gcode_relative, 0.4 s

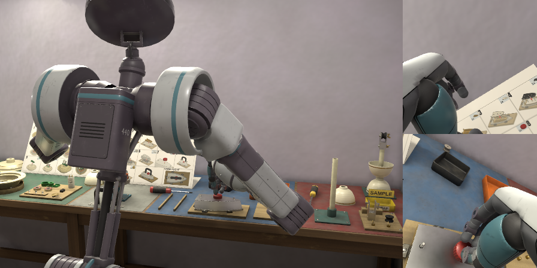R 630 -84 95, -1 0 -100, 98 -20 -1, 6, tips 22 46 152, 33 72 154, 9 72 154. L 845 301 343, 36 5 -93, -93 -10 -36, 39, tips 22 -17 145, 22 -99 147, 9 -54 92. Base. Camera -988 -625 677, 92 35 -20, 36 -93 0

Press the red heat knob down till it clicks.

T1 G91 G1 X0.0 Y0.0 Z-4.0 A0.0 B0.0 C0.0 S12.1
T2 G91 G1 X0.0 Y0.0 Z0.0 A0.0 B0.0 C0.0 S39.3
